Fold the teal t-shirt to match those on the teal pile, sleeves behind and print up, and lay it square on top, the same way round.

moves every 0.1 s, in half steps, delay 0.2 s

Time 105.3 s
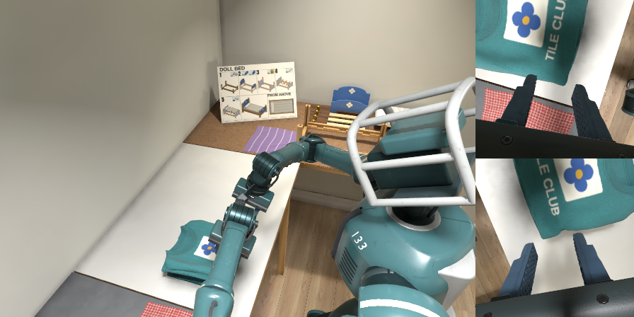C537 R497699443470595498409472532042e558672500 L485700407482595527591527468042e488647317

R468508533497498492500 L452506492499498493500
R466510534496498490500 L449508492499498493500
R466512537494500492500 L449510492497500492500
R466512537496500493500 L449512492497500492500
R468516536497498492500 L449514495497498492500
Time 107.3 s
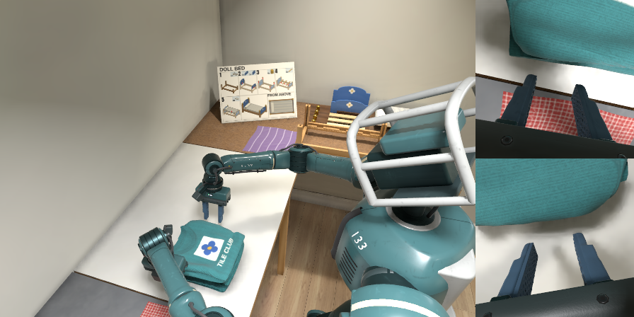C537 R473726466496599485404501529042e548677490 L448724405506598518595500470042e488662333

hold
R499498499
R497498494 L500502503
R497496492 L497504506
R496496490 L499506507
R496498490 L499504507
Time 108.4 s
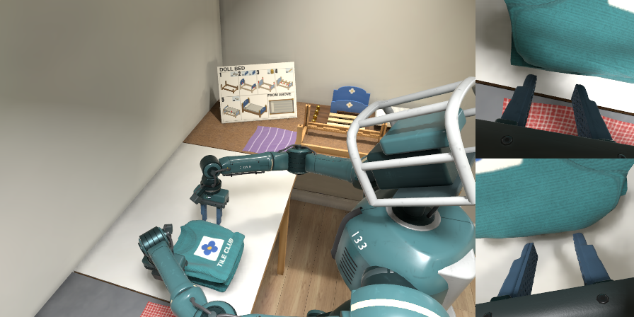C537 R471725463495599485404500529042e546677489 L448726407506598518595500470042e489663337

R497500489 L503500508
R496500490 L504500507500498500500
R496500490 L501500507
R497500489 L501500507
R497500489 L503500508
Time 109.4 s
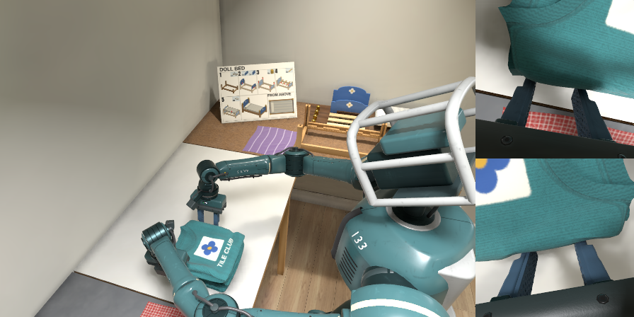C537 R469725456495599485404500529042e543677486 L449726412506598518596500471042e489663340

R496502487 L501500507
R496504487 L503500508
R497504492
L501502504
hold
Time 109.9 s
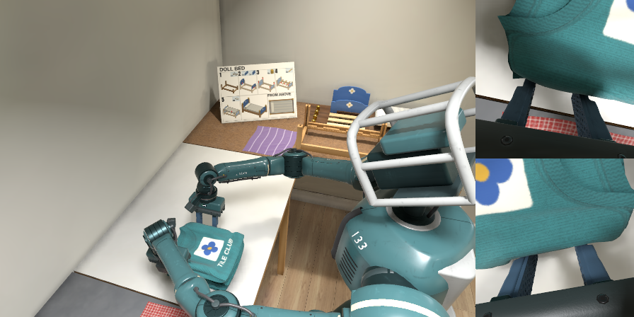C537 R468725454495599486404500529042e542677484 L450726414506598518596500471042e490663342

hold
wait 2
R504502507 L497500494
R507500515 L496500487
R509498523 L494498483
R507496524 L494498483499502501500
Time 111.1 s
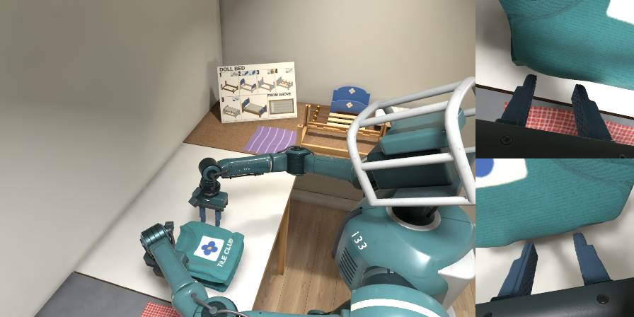C537 R471724461495599485404500529042e547677489 L448725408505598518595500470042e489663336

R516492527 L501488479
R516490524 L501488482
R516492524 L501488482
R514492520 L503488486
R511494514 L501490487
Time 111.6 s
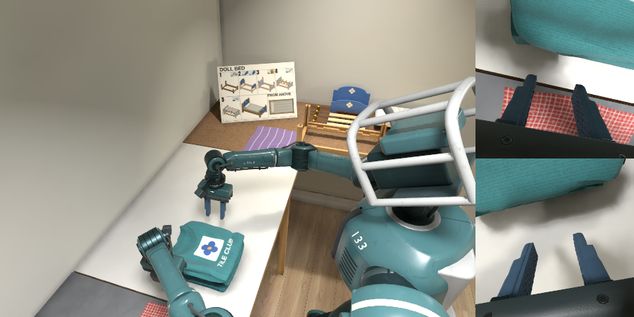C537 R475722469495599485404500529042e551676494 L448722402505598518595500470042e488661330

R506496508
hold
L500500500
hold
R500496500499500501540 L501498499500500500540
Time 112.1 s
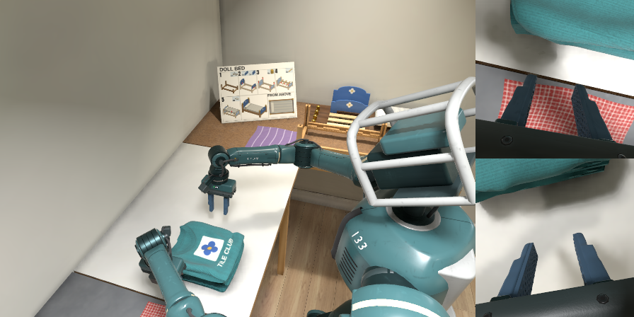C537 R477721471495599485404500529042e553675495 L448720400505598518595500470042e488660328

R504486501499500501540 L504486496499500501540e499484493
R509474503501500501540 L508472494500500503540
R513464504503500503540 L513462493500500506540
R516460504501500504540 L515458493499500504540
R518454504501500504539 L518452493499500504537
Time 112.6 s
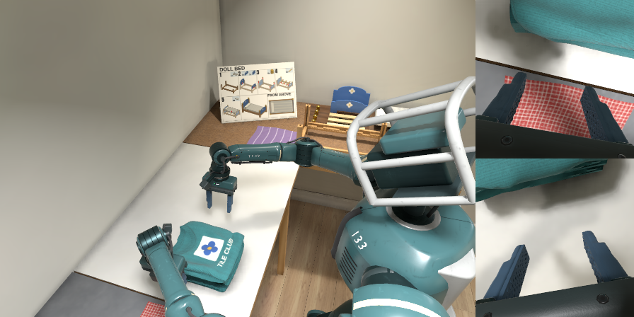C537 R479716472494599486404498529071e554674497 L450715399503598518595502470073e487657325

R521450504503500506500 L523448491499500507500
R524448504503500506500 L524448487499498507500
R528448505503502506500 L528448488497498506500
R528450505503500506500 L531448488497500506500
R531448505504500504500 L535448490499500507500
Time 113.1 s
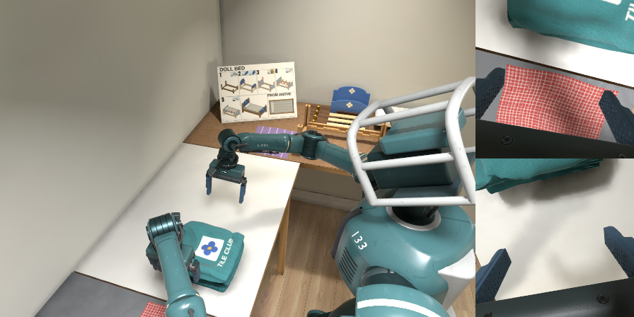C537 R485703473489599488405493530110e560669502 L456702397497599516595507471110e488649319

R535450504504500504500 L538452487499500507500
R537450502506500506500 L541452487499500507500
R538454504506500506500 L541454487499500507500
R540456502507502504500 L544456487499500507500
R541458501506502503500e530474515 L544460487497500506500
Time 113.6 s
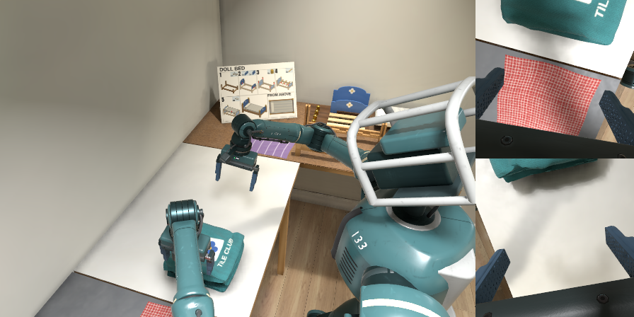C537 R495688475483598493406486529110e567665506 L467688393489598515595515471110e490642312

R541460501504500504500e534468517 L542464485497500506500
R538466501504500504500e536472515 L541468487497500506500
R535470501504500504500 L541470487497500506500
R531472500503500503500 L535474490499500504500
R527480501501500501500 L530484490500498503500
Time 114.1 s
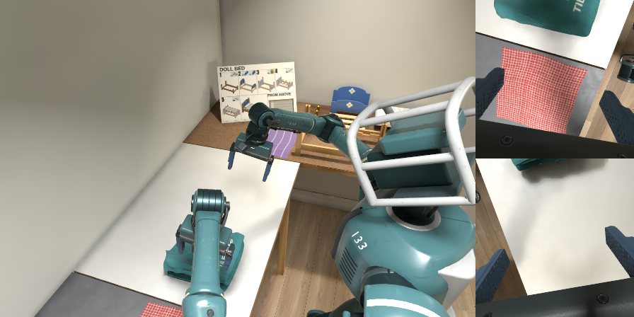C537 R505679475479598498407480529110e575658510 L479678390483598513594520471110e492636308

R514488500501500501500 L517490494
R506496500
hold
hold
hold
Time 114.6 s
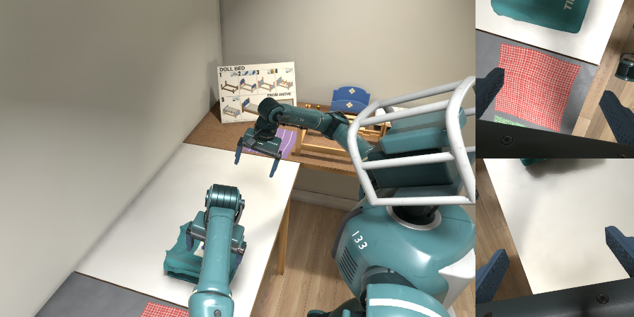C537 R508677475478597499407479529110e578657511 L482677389482598513594521472110e492634307

hold
hold
hold
hold
hold
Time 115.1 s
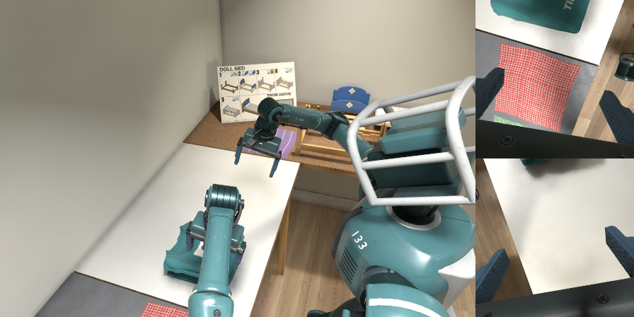C537 R508677475478598499407479529110e578657511 L482677389483598513594520472110e492634307

hold
hold
hold
hold
hold
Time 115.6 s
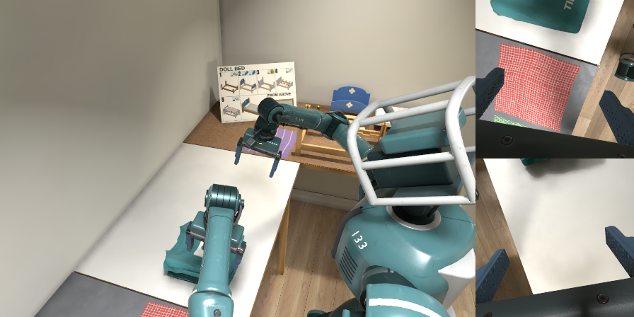C537 R508677475478598499407479529110e578657511 L482677389483598513594520472110e492634307

done
